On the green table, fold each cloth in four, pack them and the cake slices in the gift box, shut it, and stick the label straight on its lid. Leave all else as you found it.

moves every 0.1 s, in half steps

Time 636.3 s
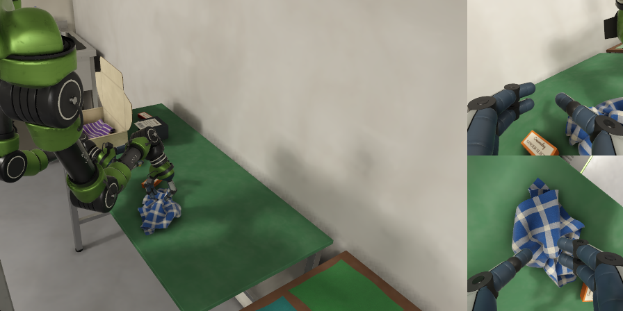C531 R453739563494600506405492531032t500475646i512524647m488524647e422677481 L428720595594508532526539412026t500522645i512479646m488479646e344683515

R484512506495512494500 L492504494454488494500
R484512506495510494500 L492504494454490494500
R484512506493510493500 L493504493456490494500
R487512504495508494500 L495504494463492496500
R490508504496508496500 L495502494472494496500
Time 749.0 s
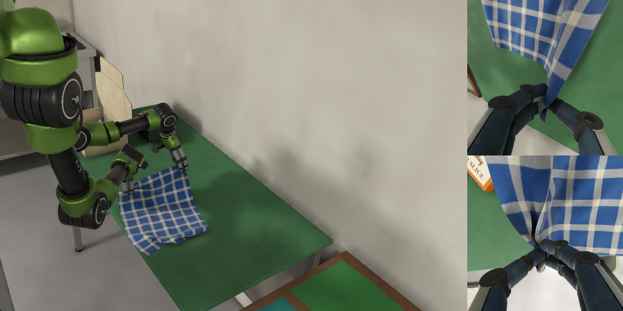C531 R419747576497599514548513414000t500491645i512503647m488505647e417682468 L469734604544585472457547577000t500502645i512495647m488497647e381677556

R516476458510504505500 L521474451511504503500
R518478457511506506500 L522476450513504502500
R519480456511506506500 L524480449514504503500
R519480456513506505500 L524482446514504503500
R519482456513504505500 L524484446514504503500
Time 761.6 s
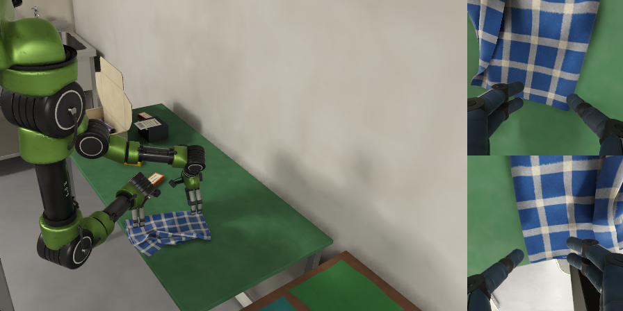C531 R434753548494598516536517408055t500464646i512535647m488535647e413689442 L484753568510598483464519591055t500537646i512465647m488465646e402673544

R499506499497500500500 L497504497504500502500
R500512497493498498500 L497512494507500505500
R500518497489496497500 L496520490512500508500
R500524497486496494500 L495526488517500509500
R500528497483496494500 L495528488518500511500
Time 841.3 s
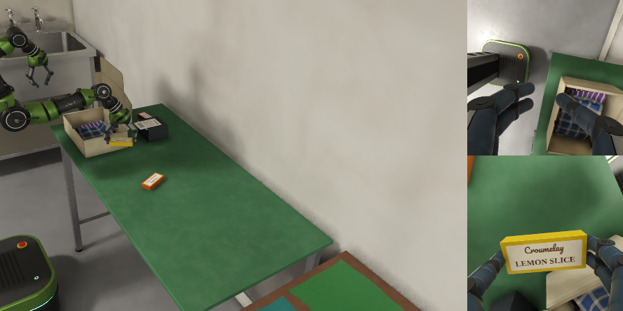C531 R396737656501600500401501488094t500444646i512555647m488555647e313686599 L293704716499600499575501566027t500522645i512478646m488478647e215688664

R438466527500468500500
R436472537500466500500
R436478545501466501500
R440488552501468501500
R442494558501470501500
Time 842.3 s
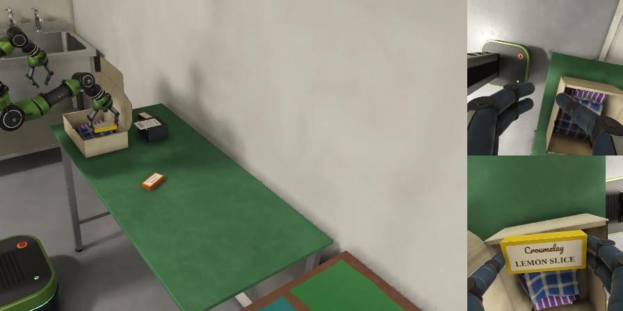C531 R372733679500600500415500447094t500444646i512555647m488555647e307687600 L293704716499600499575501566027t500522645i512478646m488478647e215688664

R458530555501482501500
R468548542500488500500
R477564532500492500500
R486574518
R493576507
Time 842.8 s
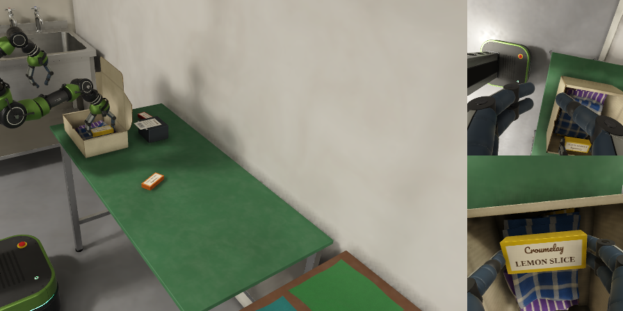C531 R367745687500600499419500441094t500444646i512555647m488555647e307686604 L293704716499600499575501566027t500522645i512478646m488478647e215688664

R497568500
R497552497
R499532499
R499514499
hold
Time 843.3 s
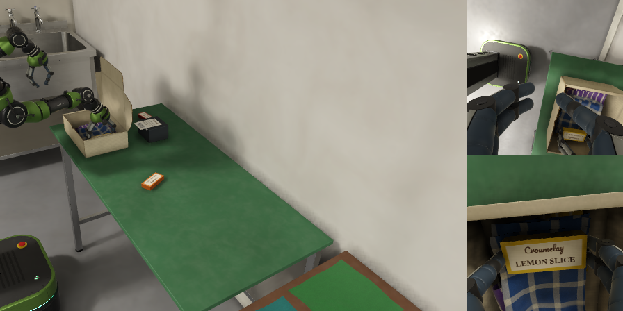C531 R367754687500600500419500441094t500444646i512555647m488555647e307686604 L293704716499600499575501566027t500522645i512478646m488478647e215688664

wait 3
R499500499
R499504499
R499506499
R499508499
R499508499501498499500
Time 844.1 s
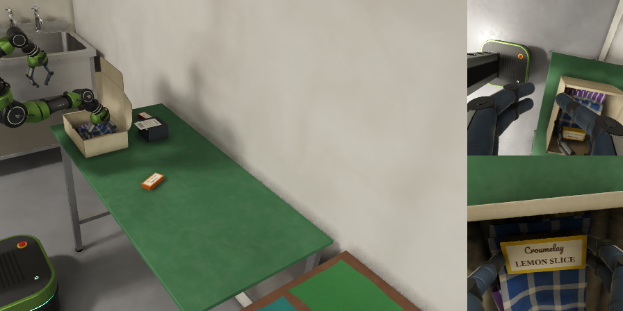C531 R367755687500600500419500441094t500444646i512555647m488555647e307686604 L293704716499600499575501566027t500522645i512478646m488478647e215688664

R499510499
R499510499
R500510497
R500508497
R499508499
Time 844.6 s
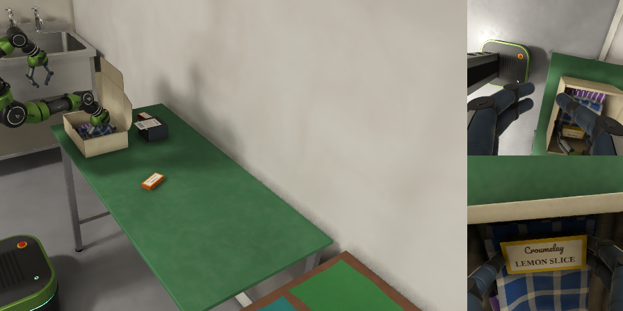C531 R367757687500600500420501440094t500444646i512555647m488555647e307686604 L293704716499600499575501566027t500522645i512478646m488478647e215688664

R499506499
R499504499
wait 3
Rt500513501i500490501m500489501
Rt500505501i500497501m500496501
Rt500496500i500504500m500504500
Rt500493500i500506500m500506500
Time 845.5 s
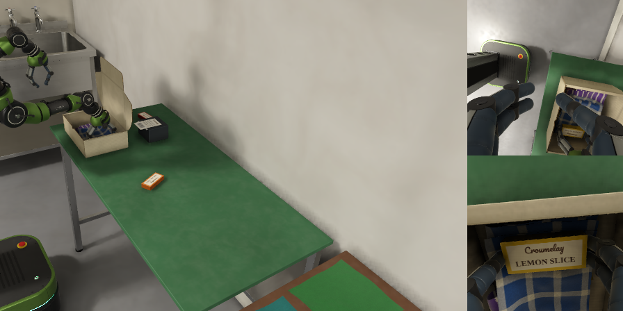C531 R367758687500600500420501440097t500443646i512557647m488557647e307686604 L293704716499600499575501566027t500522645i512478646m488478647e215688664

Rt500493500i500506500m500506500
hold
Rt500499500
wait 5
R499496499
R499488499
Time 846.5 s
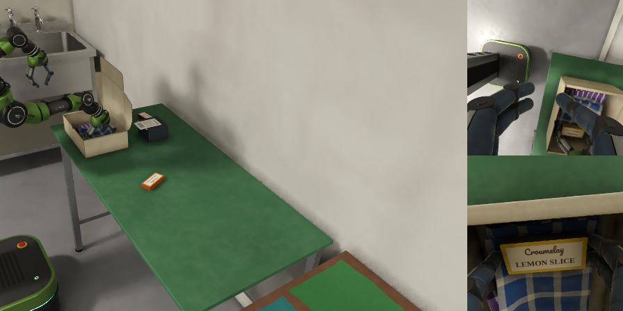C531 R367758687500600500420501440109t500437646i512562647m488562647e307686604 L293704716499600499575501566027t500522645i512478646m488478647e215688664

R499476499
R499464499
R499458499499500501500
R499454499
R499456499
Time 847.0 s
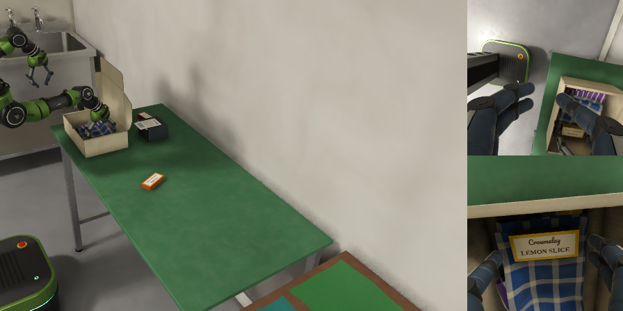C531 R367750687500600500420500440109t500437646i512562647m488562647e307686604 L293704716499600499575501566027t500522645i512478646m488478647e215688664

R499464499
R499476499
R499486499
hold
hold
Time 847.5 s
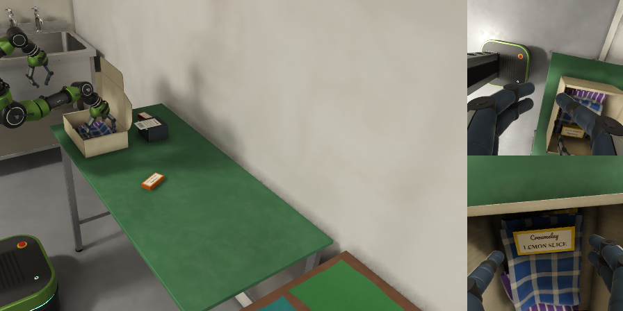C531 R367747687500600500420500440109t500437646i512562647m488562647e307686603 L293704716499600499575501566027t500522645i512478646m488478647e215688664

hold
R500480497500504500500t500503500i500497500m500497500
R500460494501506501500t500511500i500489500m500489500
R506438489501510501500t500511500
R512430478500516500500t500511500i500489500m500489500
R527434462500526500500t500511500i500489500m500489500
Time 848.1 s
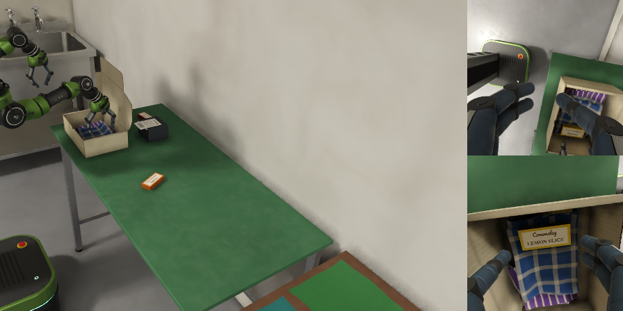C531 R368738686499600500417500445087t500448646i512552647m488552647e307686603 L293704716499600499575501566027t500522645i512478646m488478647e215688664

R541448444500532500500t500511500i500489500m500489500
R553462427500536500500t500502500i500499500m500499500
R560474418500534500500t500507499i500495499m500495499
R565482414499536499500t500501500i500499500m500499500
R565490414497536500500t500507499i500494499m500494499
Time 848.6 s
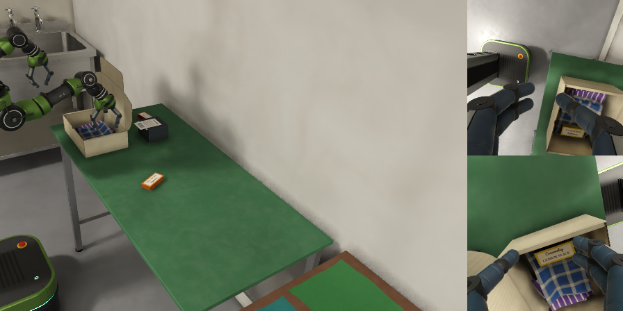C531 R379730672500600501406500467067t500458645i512542647m488542647e308687599 L293704716499600499575501566027t500522645i512478646m488478647e215688664

R565496419499538499500t500500501i500498500m500498500
R566500421500538500500t500499500
R570504422500538500500t500498500
R574506421500538500500
R577506421499538499500
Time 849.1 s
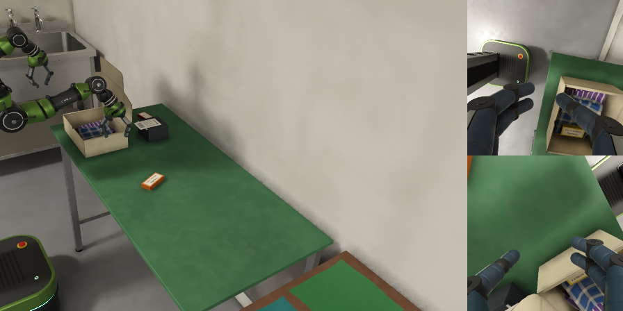C531 R394730655499600501400499494065t500458645i512540646m488540646e311687598 L293704716499600499575501566027t500522645i512478646m488478647e215688664

R579508423499538499500
R580510424499538499500
R580514424497536500500
R583520427499532499500
R582528430499530499500
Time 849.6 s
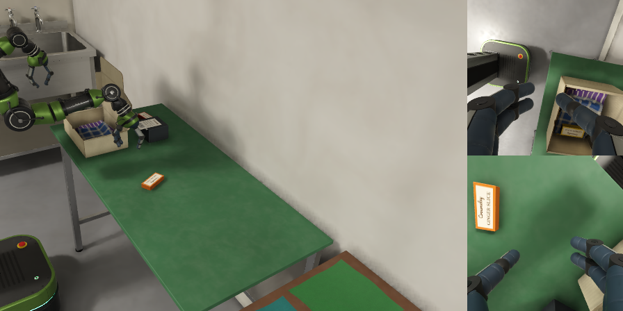C531 R411733639499600501402499521065t500458645i512540646m488540646e320684599 L293704716499600499575501566027t500522645i512478646m488478647e215688664

R581534434500528500500
R582536436500528500500
R582540439499526499500
R579542441499526499500
R566536451499522499500
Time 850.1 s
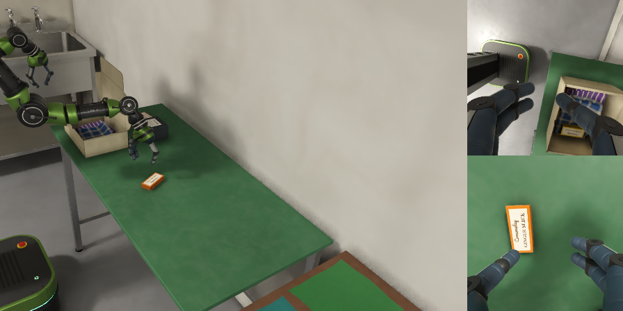C531 R429742626499600501408499540065t500458645i512540646m488540646e334679600 L293704716499600499575501566027t500522645i512478646m488478647e215688664

R551528461499516499500
R531516477
R513506488500504497500
hold
hold
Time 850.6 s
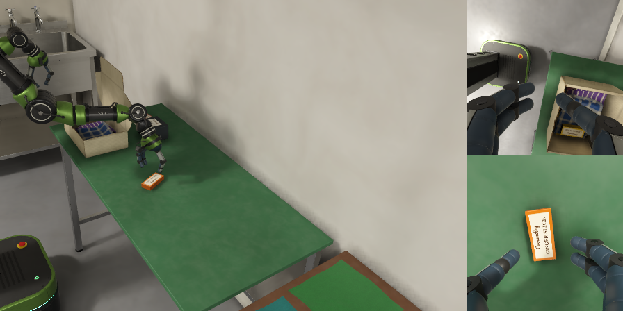C531 R436746621500600500412499547065t500458645i512540646m488540646e340676600 L293704716499600499575501566027t500522645i512478646m488478647e215688664

hold
R499498501500500500500
hold
R500502500
R499508499
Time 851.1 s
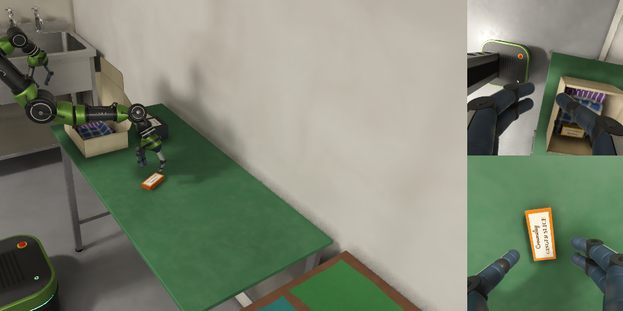C531 R436746621500600500412500547065t500458645i512540646m488540646e341676600 L293704716499600499575501566027t500522645i512478646m488478647e215688664

R500510497
R501512499500498500500
R501512499
R500512500
R499512499
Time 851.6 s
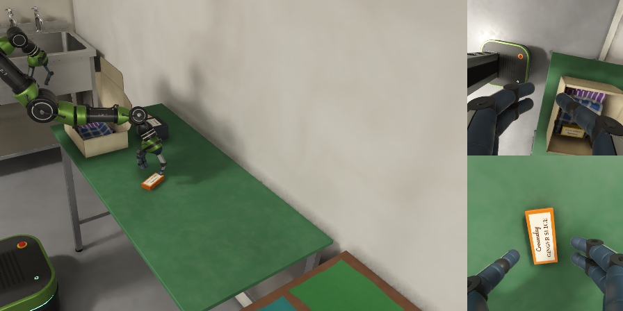C531 R437749621499600500411499546065t500458645i512540646m488540646e342675600 L293704716499600499575501566027t500522645i512478646m488478647e215688664

R501512499500498500500
R500512497
R500514497
R499512499
R499512499
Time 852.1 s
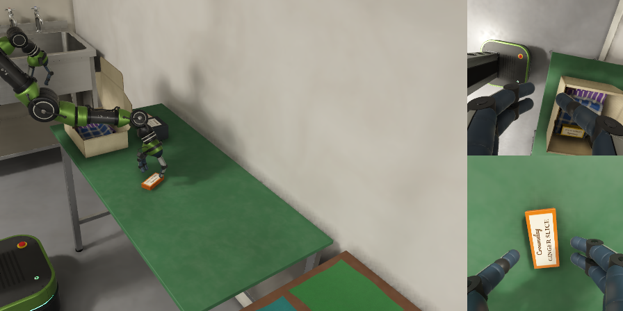C531 R437752620499600500411499545065t500458645i512540646m488540646e343674600 L293704716499600499575501566027t500522645i512478646m488478647e215688664

R497512500
R499512501499498499500
R499512501
R500512500
R499514499
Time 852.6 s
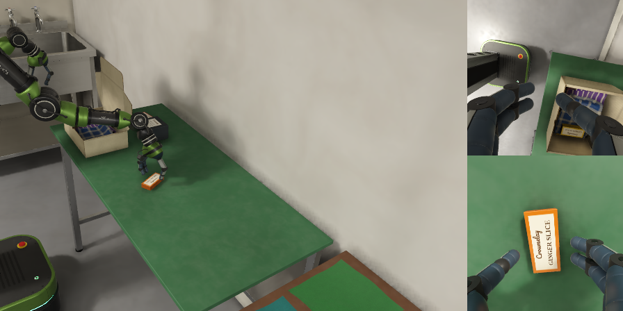C531 R438755620500600500411500545065t500458645i512540646m488540646e344673601 L293704716499600499575501566027t500522645i512478646m488478647e215688664

R499514499
R497512500
R496512498
R497512500
R497512500
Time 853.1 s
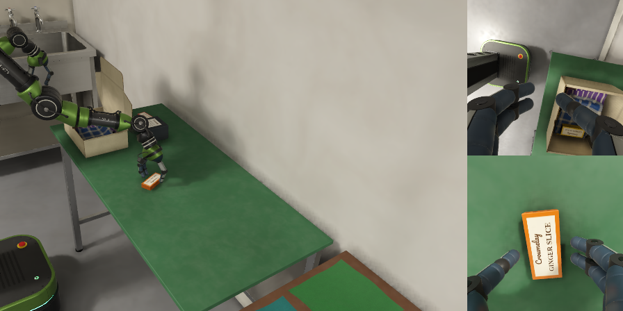C531 R438759620500600500411500545065t500458645i512540646m488540646e345672601 L293704716499600499575501566027t500522645i512478646m488478647e215688664

R497512500501500499500
R497512500
R499512499
R499512499
R499510499
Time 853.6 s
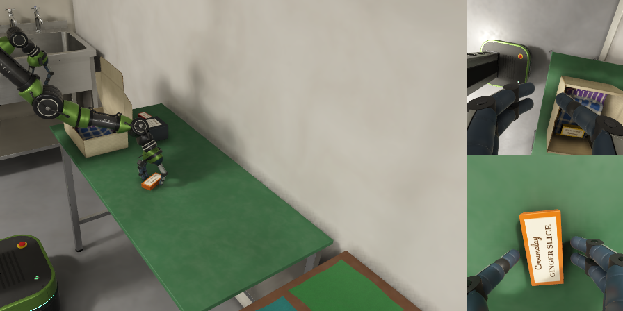C531 R438762620500600500411500545065t500458645i512540646m488540646e347671602 L293704716499600499575501566027t500522645i512478646m488478647e215688664

hold
hold
R497498500
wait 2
Rt500505500i500495500m500495500
Rt500512500i500488500m500488500
Rt500512500i500488500m500488500
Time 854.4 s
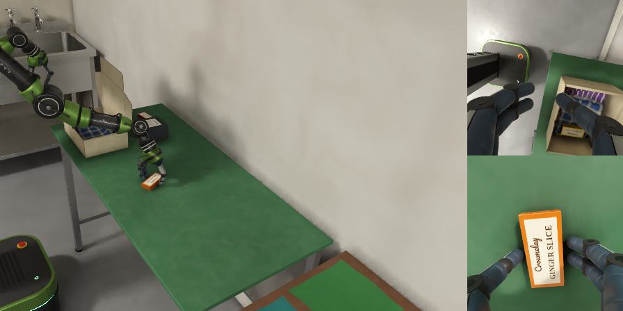C531 R438762620500600500411500545051t500466646i512534647m488534647e347671602 L293704716499600499575501566027t500522645i512478646m488478647e215688664

Rt500512500i500488500m500488500
Rt500502500i500499500m500499500
Rt500505498i500496499m500496499
Rt500510497i500493498m500493498
Rt500513496i500490497m500490497
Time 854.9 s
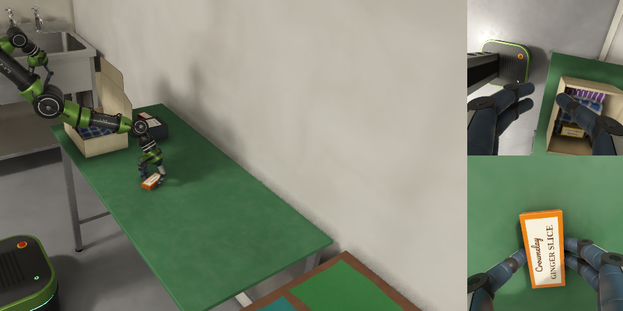C531 R438762620500600500411500545040t500471645i512529646m488529646e347671602 L293704716499600499575501566027t500522645i512478646m488478647e215688664

Rm500490498
Rt500512497i500490498m500489498
hold
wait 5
R496480498
R494458497
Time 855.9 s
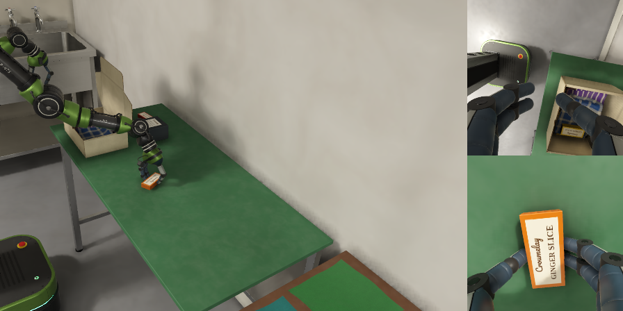C531 R438762620500600500411500545040t500472645i512528646m488528646e347671602 L293704716499600499575501566027t500522645i512478646m488478647e215688664

R486432499500504500500
R474416505500506500500
R453414516499510501500
R435422530499510501500
R423432540499512501500
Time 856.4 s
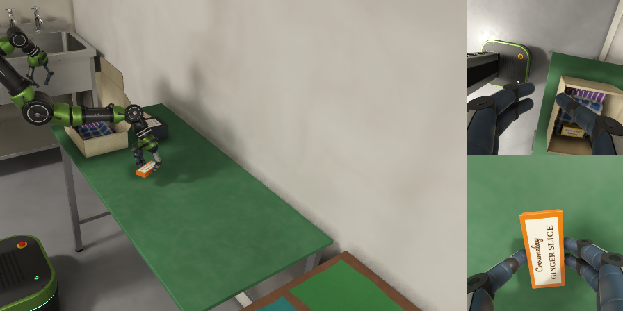C531 R431746622500600500413500549040t500472645i512528646m488528646e336678600 L293704716499600499575501566027t500522645i512478646m488478647e215688664

R417442549500512500500
R415450556501512501500
R415458561501512501500
R415466564500512503500
R416472568499514501500
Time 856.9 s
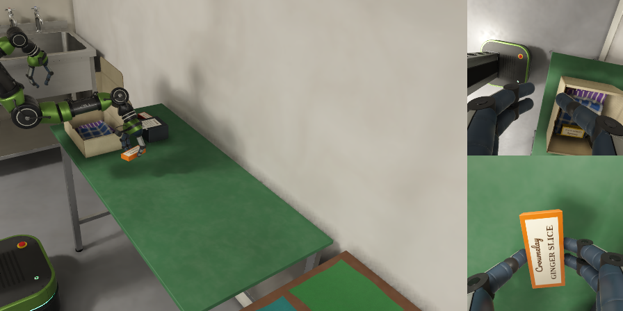C531 R414736634500600500417500556040t500472645i512528646m488528646e324683601 L293704716499600499575501566027t500522645i512478646m488478647e215688664

R416478571499514501500
R420480573500514500500
R419482574501512501500
R420484576501512501500
R421486577501512501500
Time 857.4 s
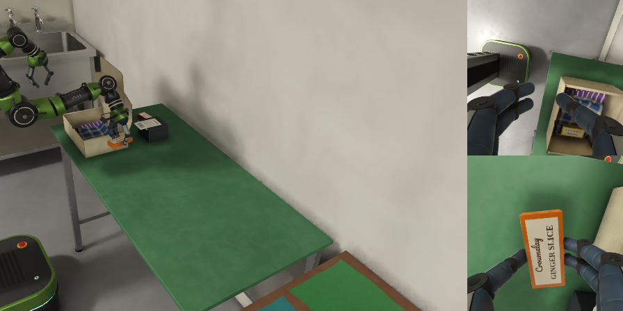C531 R397732650500600500423500564040t500472645i512528646m488528646e318684604 L293704716499600499575501566027t500522645i512478646m488478647e215688664

R424490580500512500500
R428492582499512501500
R430496583499512501500
R431498585501510501500
R432500586501510501500
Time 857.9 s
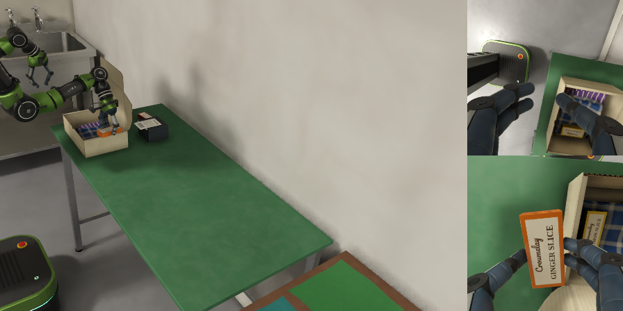C531 R382731667500600499429501571040t500472645i512528646m488528646e316682612 L293704716499600499575501566027t500522645i512478646m488478647e215688664

R432500586501510501500
R432500586501510501500
R432502586500512500500
R432504586500512500500
R434508588500512500500
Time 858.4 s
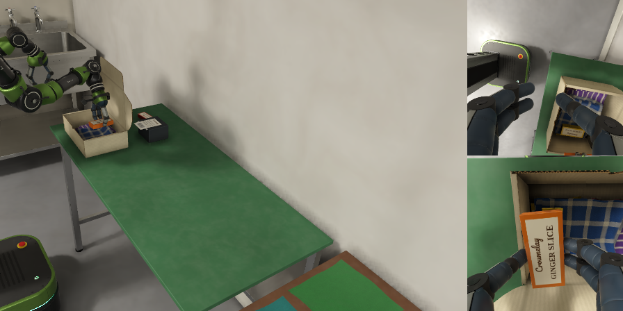C531 R368731686500600499435501576040t500472645i512528646m488528646e315678623 L293704716499600499575501566027t500522645i512478646m488478647e215688664

R434516585501512501500
R440534577501510501500
R450556564501508501500
R467578544
R482590525
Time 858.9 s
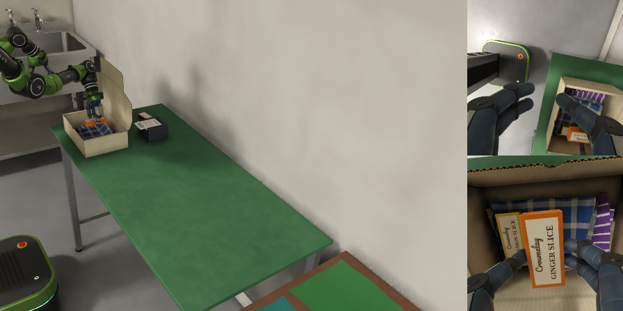C531 R356740702500600499441500580040t500472645i512528646m488528646e315670637 L293704716499600499575501566027t500522645i512478646m488478647e215688664

R491584508
R496568498
R499540496
hold
hold
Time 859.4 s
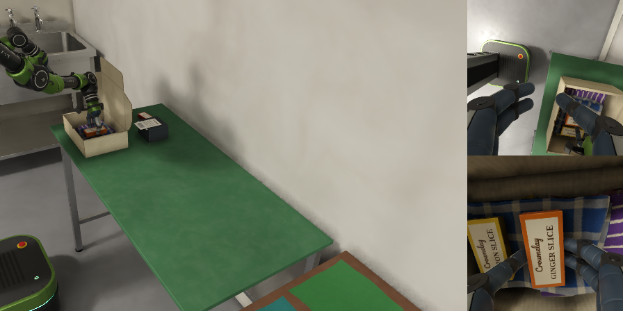C531 R355754703500600500441500580040t500472645i512528646m488528646e316665642 L293704716499600499575501566027t500522645i512478646m488478647e215688664

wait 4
R500500497
hold
R500498497
hold
hold
R500498497
hold
hold
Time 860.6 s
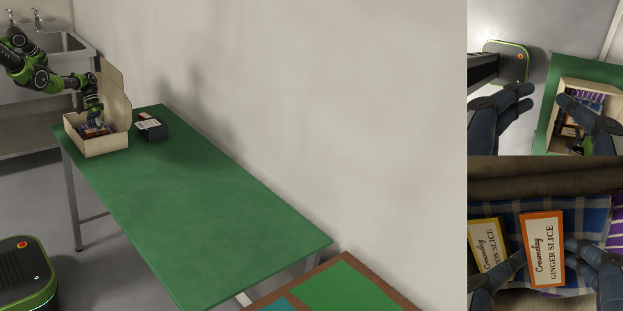C531 R355754703500600500441500580040t500472645i512528646m488528646e317665642 L293704716499600499575501566027t500522645i512478646m488478647e215688664

R500502497
R500504497
R500508497
R499510496
R499512496
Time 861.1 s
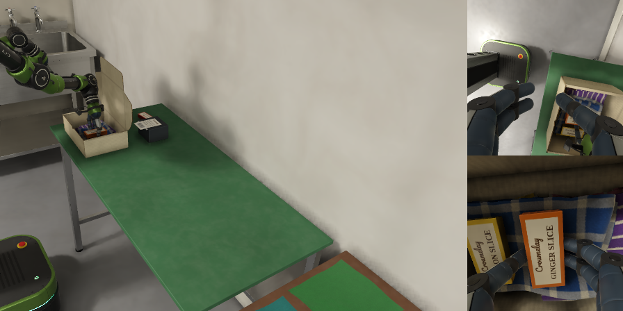C531 R356756703500600500441500580040t500472645i512528646m488528646e317664643 L293704716499600499575501566027t500522645i512478646m488478647e215688664

R500512497
R499512499t500511498i500489498m500489497
R499510496
R499508496501502499500
R500504497
